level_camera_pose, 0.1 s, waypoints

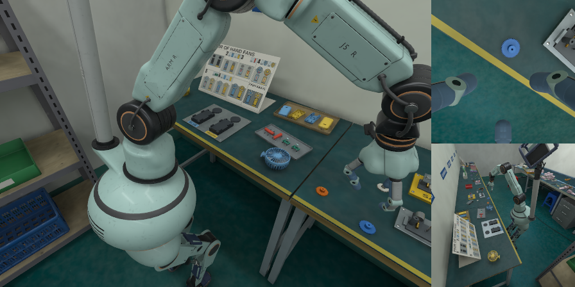R 373 400 321, 23 97 0, 79 -19 -59, 58, tips 0 -37 146, 32 19 146, -32 18 146. Base. Camera 572, 0 63 78, 100 0 0
R593600330523597500579481441058t500500500i500500500m500500500 B500500500

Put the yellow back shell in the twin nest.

R597602337524597500580480443058
